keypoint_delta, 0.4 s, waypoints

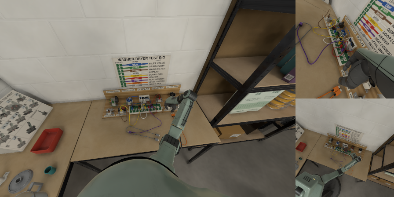R 194 698 541, 6 100 1, -75 4 66, 14, tips 19 33 149, 21 79 150, 8 53 89, -13 49 80. Base. Head -17 46. Camera 1627, 0 72 70, 100 0 0

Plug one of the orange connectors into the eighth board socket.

R529523449495485606490477577t500500500i500500500m500500500r500500500
